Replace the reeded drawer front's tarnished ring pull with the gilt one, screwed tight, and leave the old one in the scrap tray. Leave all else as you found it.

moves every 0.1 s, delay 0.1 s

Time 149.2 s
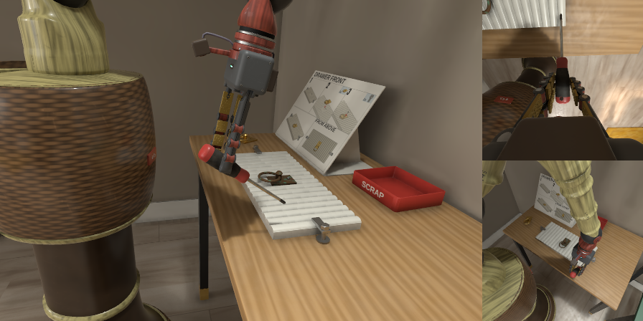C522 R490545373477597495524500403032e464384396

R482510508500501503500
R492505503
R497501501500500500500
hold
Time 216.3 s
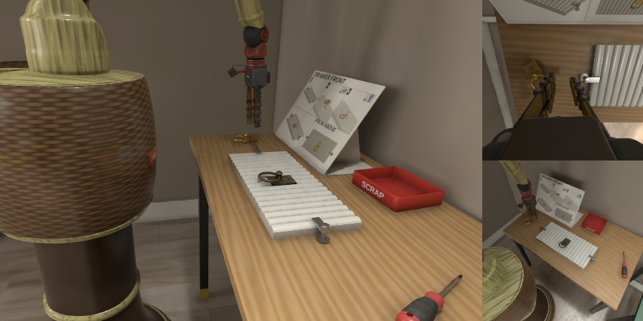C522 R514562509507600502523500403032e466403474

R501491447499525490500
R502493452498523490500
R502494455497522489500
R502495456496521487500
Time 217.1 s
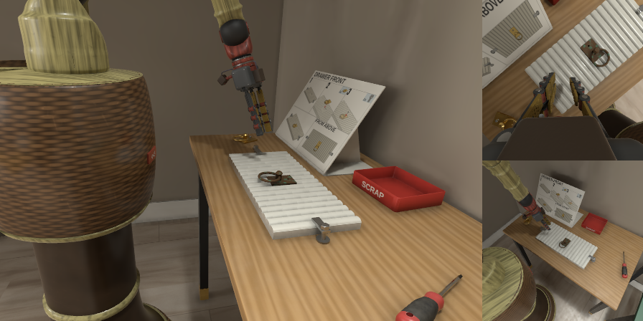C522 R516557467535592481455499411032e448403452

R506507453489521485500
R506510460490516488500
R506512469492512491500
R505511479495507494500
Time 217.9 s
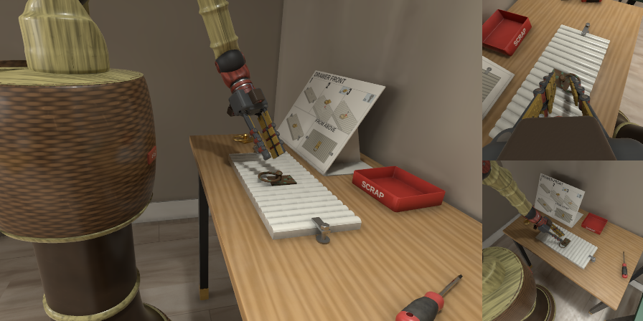C522 R521565441543576451425500434032e449421450

hold
hold
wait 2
R501502498
R503507496
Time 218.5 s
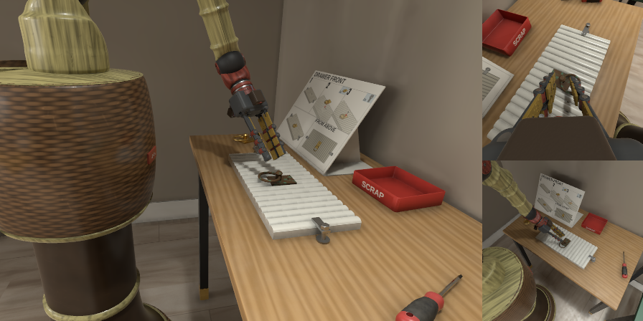C522 R521566441543575451425500434032e449421450

R506511493
R507513491
R507512491
R505511492
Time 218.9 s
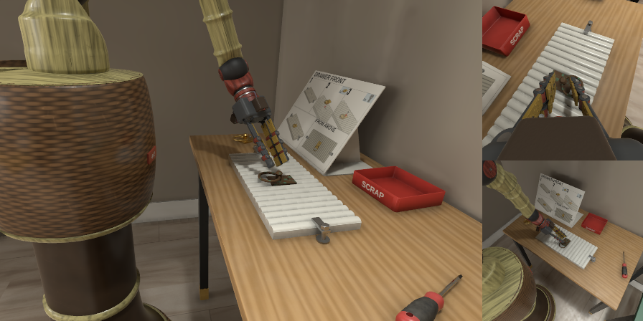C522 R524571438543575450425500434032e452426450

R503506494
R501503496
R500500498
hold
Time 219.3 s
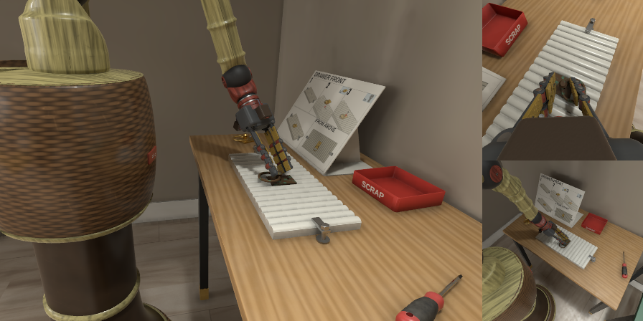C522 R526575436543575450425500434032e454429449

hold
R499498499500500500477
hold
hold
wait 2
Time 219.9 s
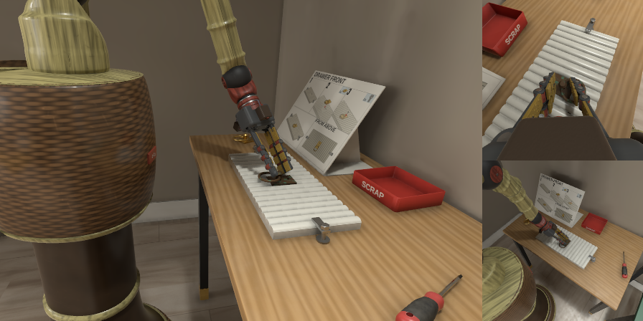C522 R526575436543575450425500434032e454429449

hold
hold
hold
hold
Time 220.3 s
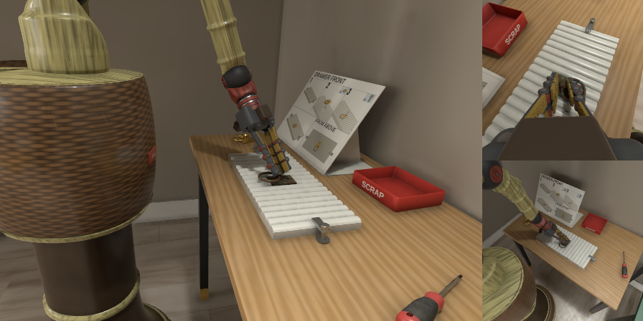C522 R526575436543575450425500434019e454429449

hold
hold
hold
R499496499
R500492499
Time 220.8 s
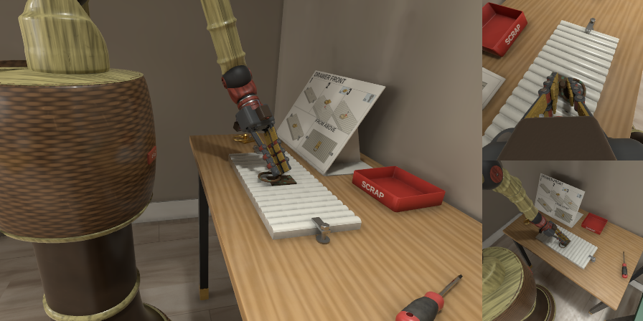C522 R526575436543575450425499434018e454429449

R505483499
R511475499500500502500
R522471499500498507500
R531473498501496512500
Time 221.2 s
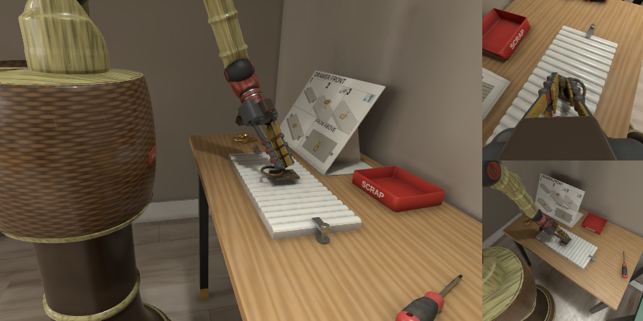C522 R529569436543576451425499434018e454425448

R536479498504493517500
R536486497507489519500
R535489498510486517500
R532491498512484513500
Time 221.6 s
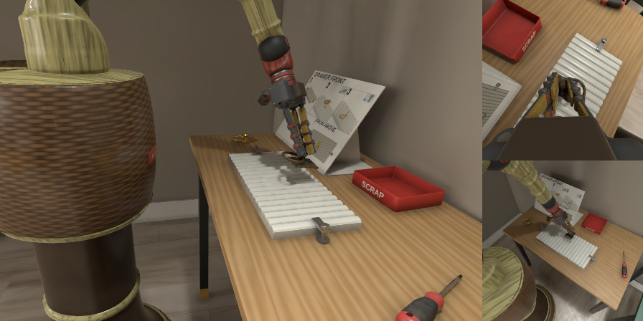C522 R543561435528587459435486425018e466415444

R528492498513483509500
R526494499512483506500
R525495499512483504500
R524497499511483501500
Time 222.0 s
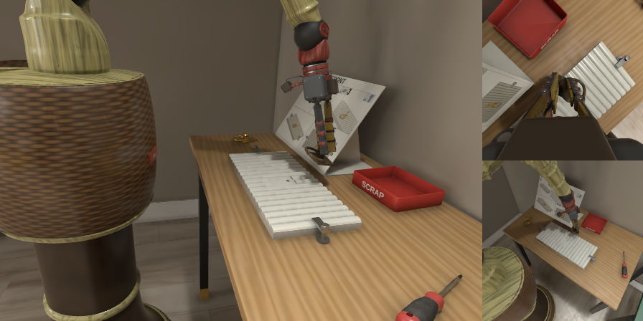C522 R556558434521596481457492410018e478409436

R522497498510483499500
R521497499509483497500
R523497499509482495500
R523498498509482493500
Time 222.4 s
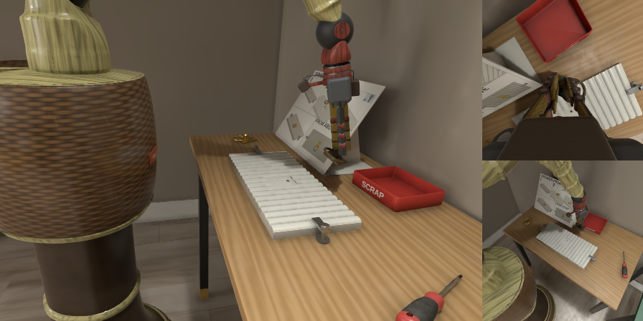C522 R567558434523597501481506402018e484409429

R525498498508481490500
R527498498507480487500
R528499498504479485500
R528500498502479482500
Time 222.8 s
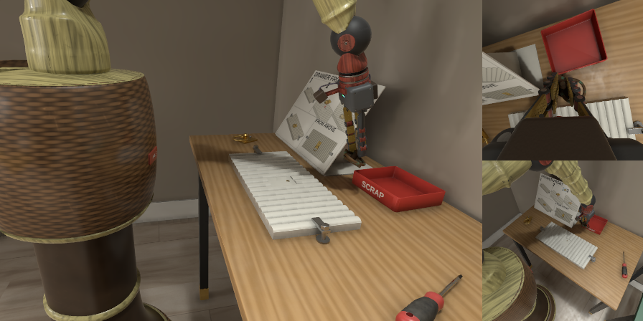C522 R578558434533592520511517402018e485416422

R529501498500480481500
R529503498499482480500
R531506498497486482500
R531511498497490486500
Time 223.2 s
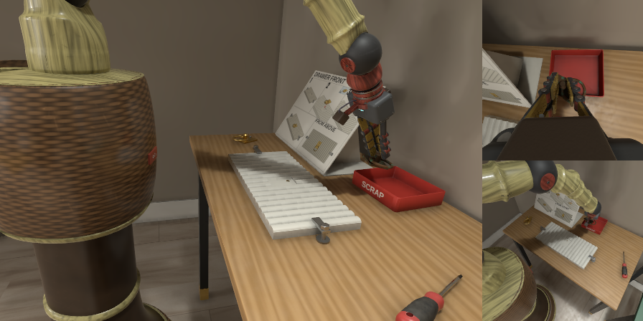C522 R592559433548582532543509410018e482431417

R526512498498494491500
R518511499
R508505500500500498500
Re500516500
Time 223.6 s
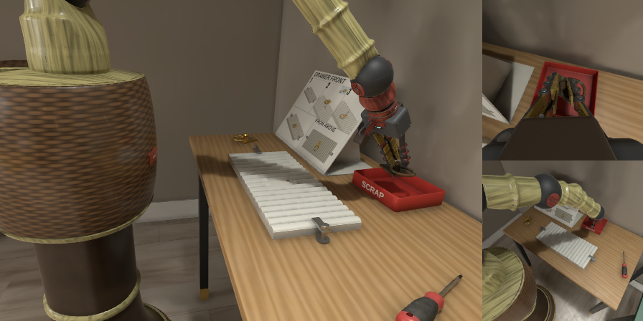C522 R604565432555576534553500415018e485445416

hold
hold
R499499499
hold
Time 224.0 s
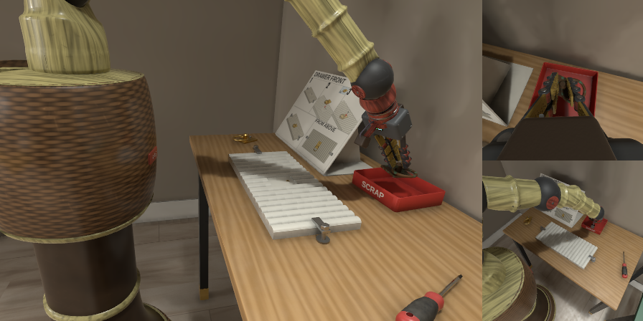C522 R604565432556575534553499415018e484447416

hold
hold
hold
hold
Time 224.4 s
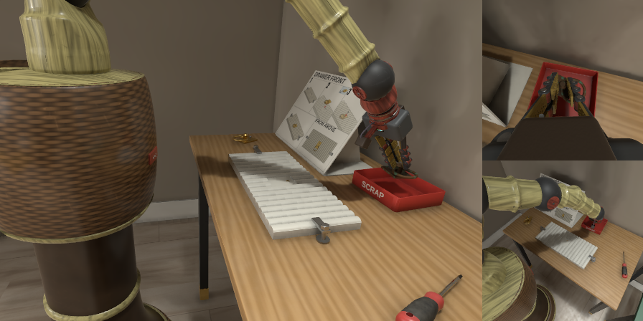C522 R605565432556575534553499415018e484447416

hold
R498497500
hold
hold
hold
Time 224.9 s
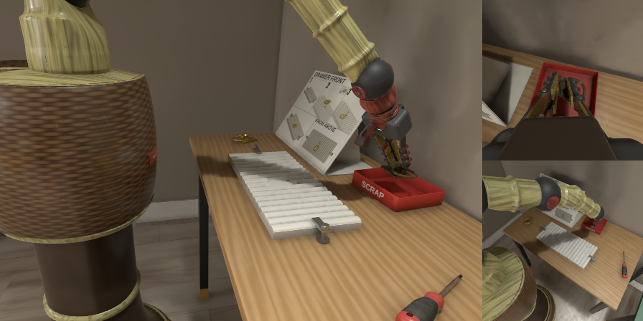C522 R604565432556575534553499415018e484446416

R499504499
R499511499
R498519499
R499521498
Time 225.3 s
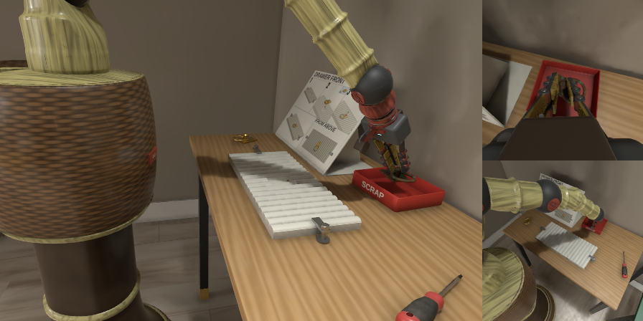C522 R604569432556576534553499415018e484449416

R498520499
R498514499
R498507499
R498503499
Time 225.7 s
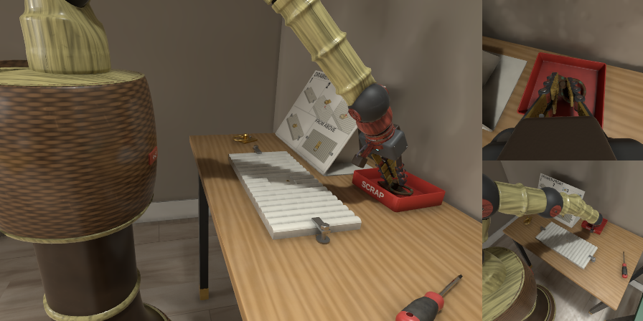C522 R604578432556576534553499415018e486456416

hold
hold
R498501499500500500513
hold
hold
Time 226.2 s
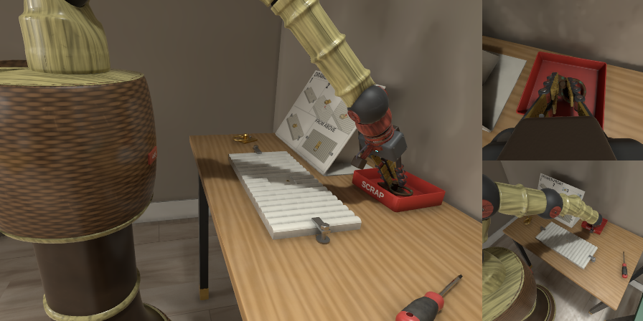C522 R605578432556575534553499415018e486457416

hold
hold
R498497500
hold
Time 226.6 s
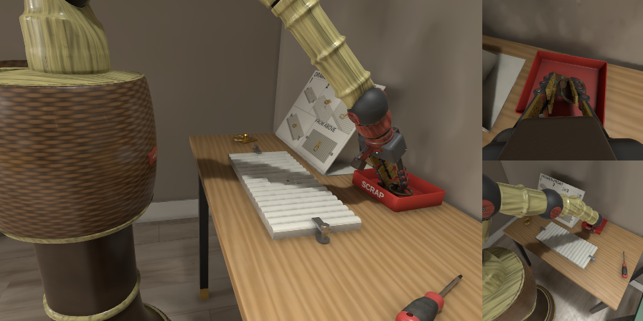C522 R605579432556575534553499415031e486458416

hold
hold
R498496499
R495493498
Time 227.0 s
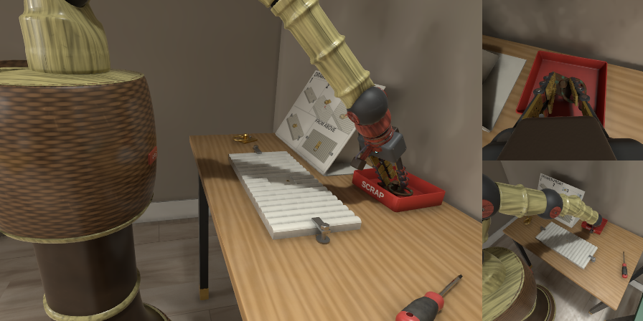C522 R604579432556575534553499415031e486458416

R490488496
R485483495
R475479496500500501500
R466478498501500502500
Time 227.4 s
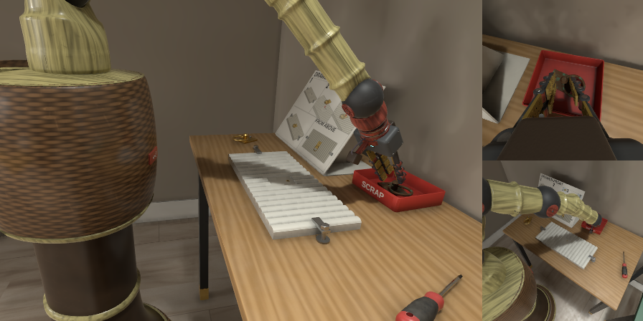C522 R600574431556575534553499415031e482453415

R458478503502502505500
R452480509503504509500
R449482516505506514500
R449485521506509518500
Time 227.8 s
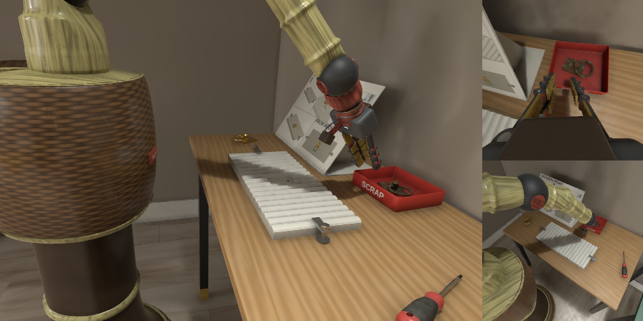C522 R581565433551579534548507413031e472439417

R450487525505510521500
R450489528503511523500
R450491530501511523500
R451492531498511521500
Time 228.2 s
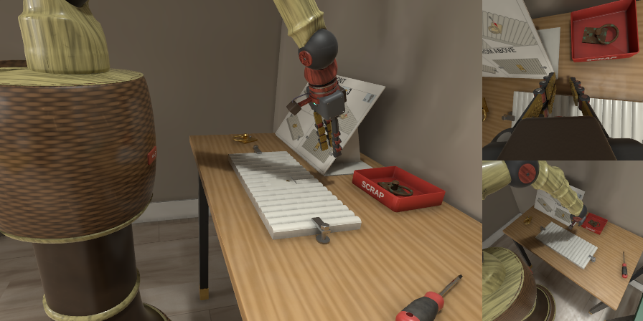C522 R560560444532589533529524407031e470420422

R452493533496510520500
R453494535494509518500
R454495535491509516500
R455496536489508514500e499489536
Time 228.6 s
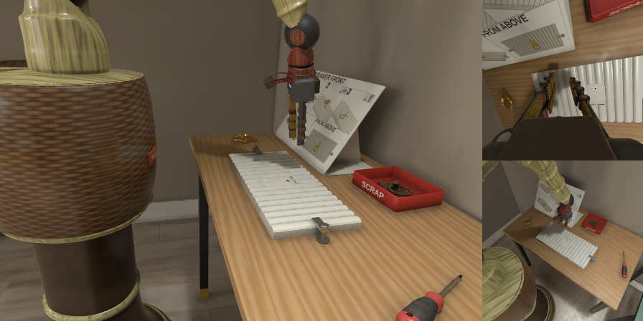C522 R540558459511597523507522403031e472407432

R457497537487507510500
R457497538485507507500
R458497539484506503500
R461498539484505499500
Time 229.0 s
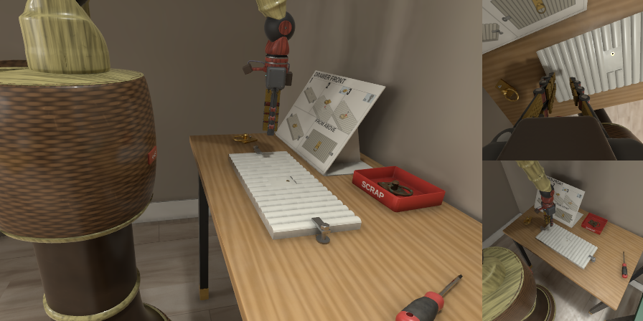C522 R521557476500600502494502400031e469401449

R462500539485504495500
R463500540486504492500
R465500542488503488500
R467501543490503485500
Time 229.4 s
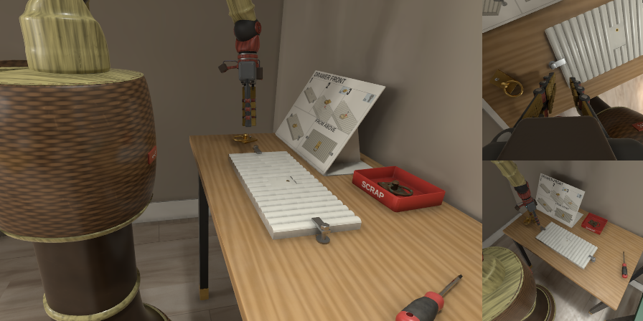C522 R505558494509597479487480403031e458402468

R469503544494503482500
R473505546497502480500
R478506547501503478500
R484508547504503478500
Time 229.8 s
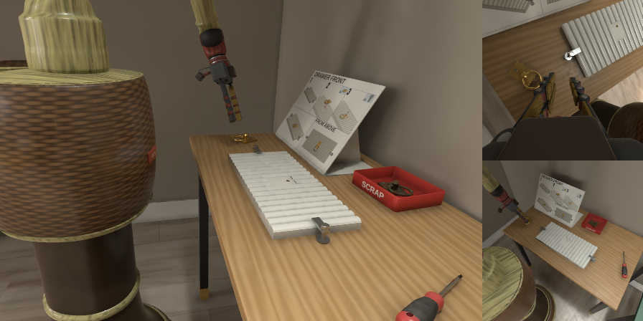C522 R493560515534589469478476406031e442409485

R494511544507504480500
R504514539509504482500
R513515529508504486500
R516514519507503491500
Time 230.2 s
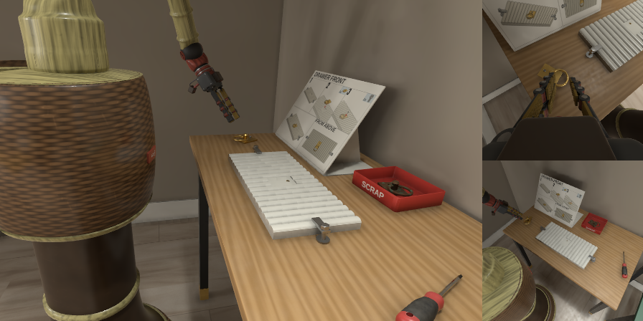C522 R492566534557578474467493406031e432422497

R515511508505501495500
R511507501
R506503497
R503501497
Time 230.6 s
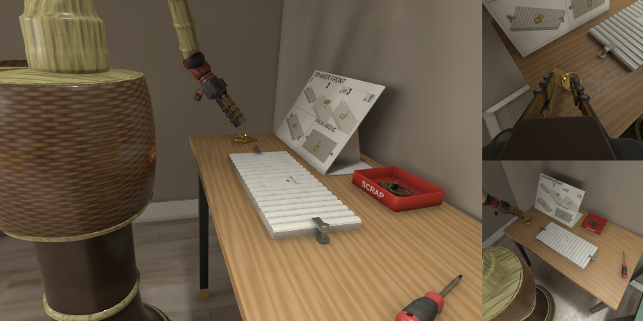C522 R498570538562575477465499406031e433430500

hold
hold
R499499499
hold
hold
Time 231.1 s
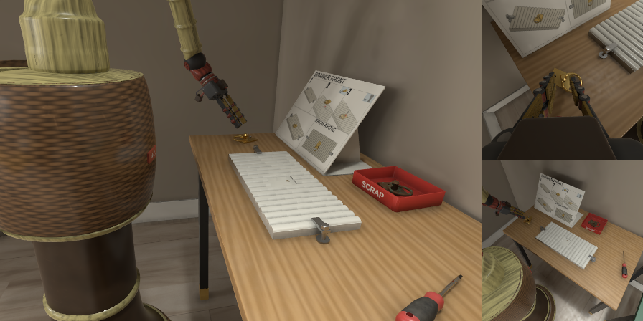C522 R499571537561575477465500406031e434431500

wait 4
R500498499
hold
hold
hold
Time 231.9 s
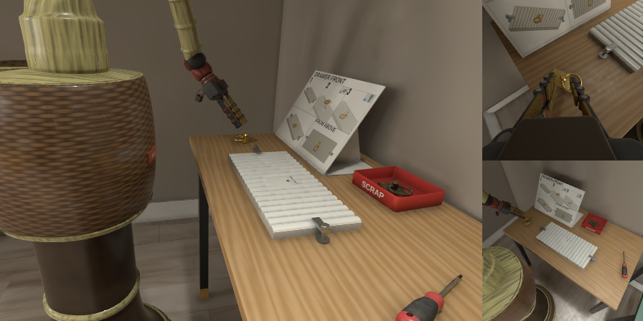C522 R499571537561575477465500406031e434431500

R501501497
R505505495
R508509494
R510511494
R510511494
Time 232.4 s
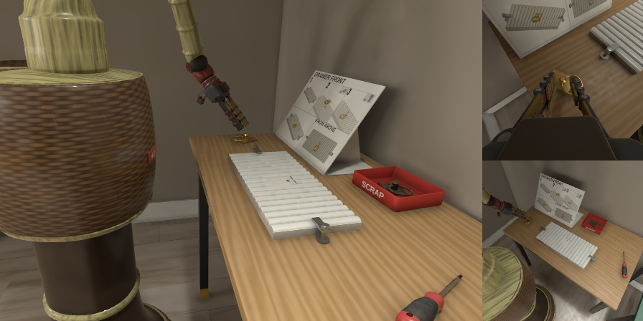C522 R501574536561575477465500406031e436433500

R508509496
R505506497
R502502498
R500500498
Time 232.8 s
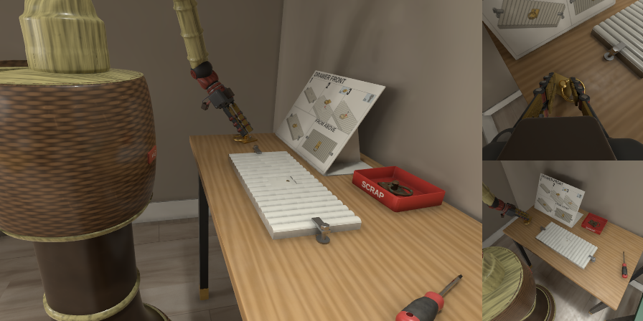C522 R505579535561575477465500406031e439437500

hold
hold
R499498499500500500477
hold
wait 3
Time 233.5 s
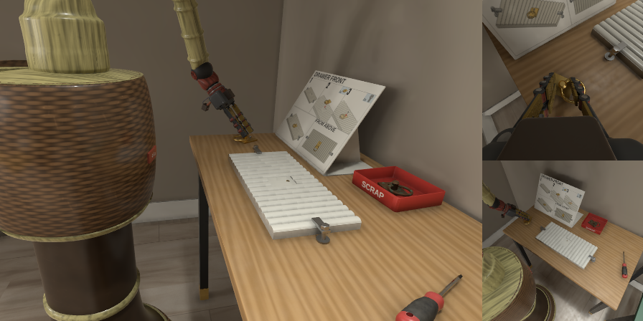C522 R505579534561575477465500406031e439438500

hold
hold
hold
hold
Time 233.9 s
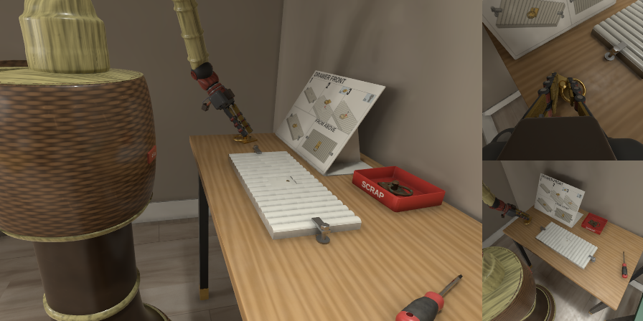C522 R505579534561575477465500406019e439438500

hold
hold
hold
R500495499
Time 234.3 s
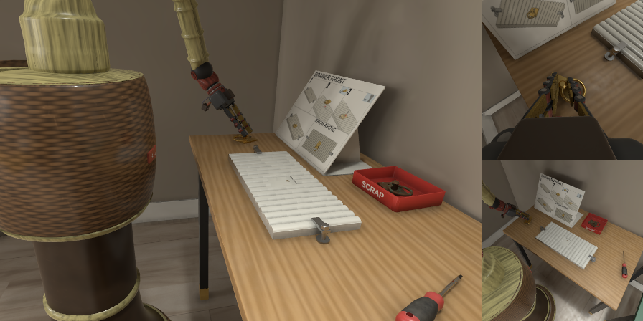C522 R505579534561575477465500406018e439438500

R500492498
R500483494
R501475487500501500500
R504470474500502499500
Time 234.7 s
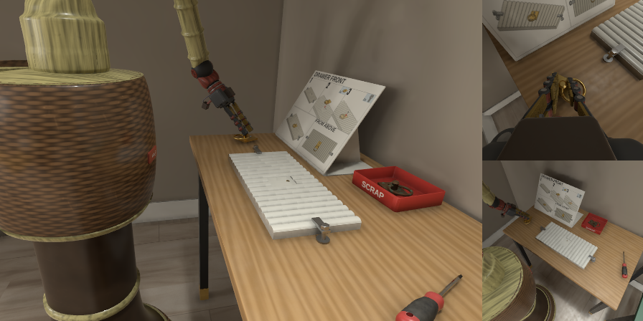C522 R506576533561576477465499406018e439435499

R507471460500504499500
R509476451500507499500
R511482447500509499500
R511488445500510498500
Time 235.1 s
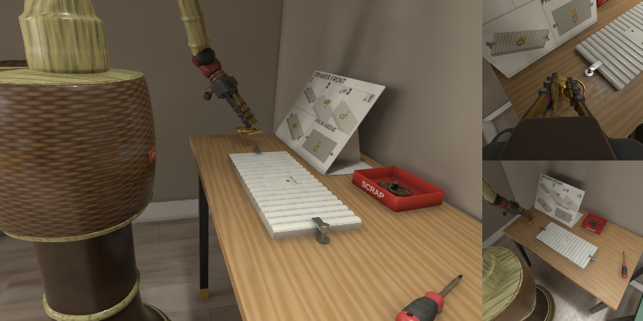C522 R509565518560575474460501408018e440423488

R511491444500510498500
R510493443500510498500
R510494443500510498500
R510496443500511498500
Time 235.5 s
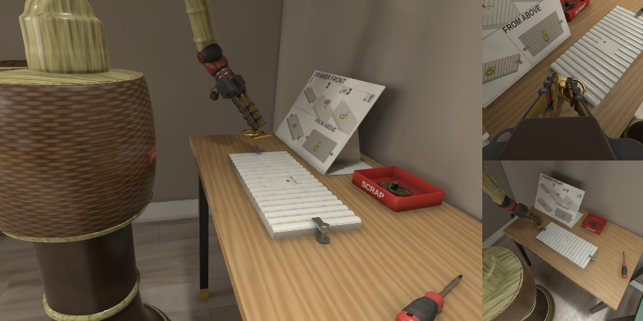C522 R514562491557575466446503416018e444417474

R510498443500511498500
R511500443500510497500e514501480
R510502443500510497500e515503480
R510504444500510498500e516505480
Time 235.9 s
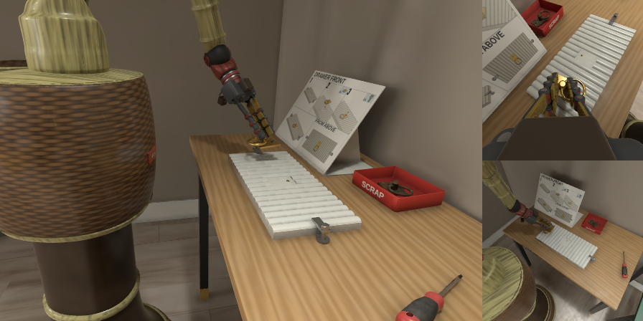C522 R519562469554574459435505424018e448417466

R510507444500509498500e518507479
R510510448500507498500
R508514454
R505513468499502499500
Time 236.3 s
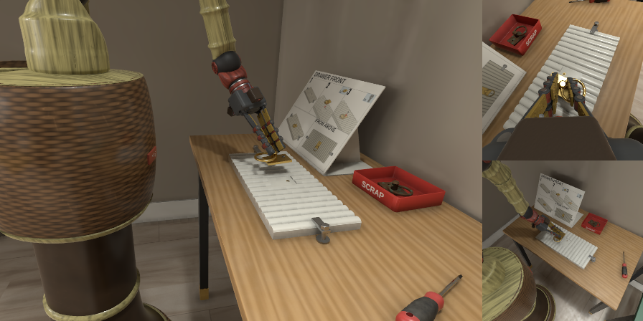C522 R524566445550573453426507433018e454419456

R502510481
R500505492
hold
hold
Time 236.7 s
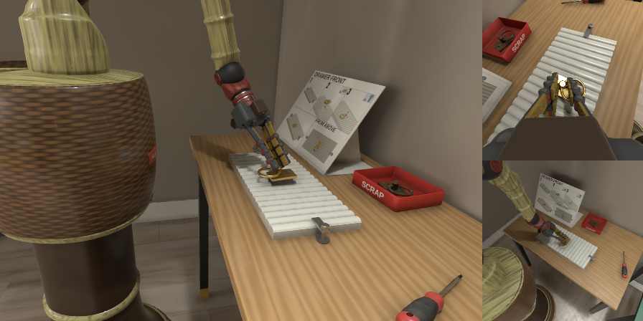C522 R525571435549572451425507434018e457424452

hold
hold
R500501499501500500500
R501504499
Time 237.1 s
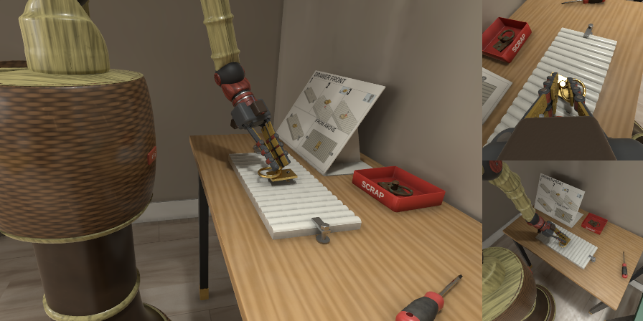C522 R525571435549572451425507434018e457424452

R500505499
R499504499
R498502499
R497501498
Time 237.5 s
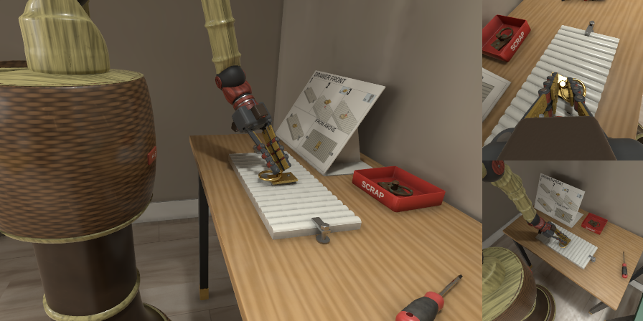C522 R526573435549572452425507434018e458426452

R497501498500500502500
R498501498500501504500
R500501499499501506500
R501502500499500506500
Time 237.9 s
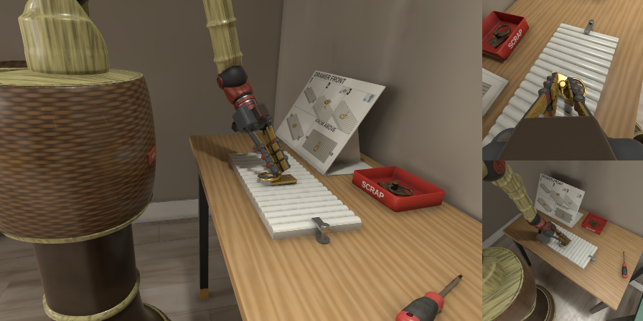C522 R526574435546574451424503435018e460426452

hold
R499501499
hold
hold
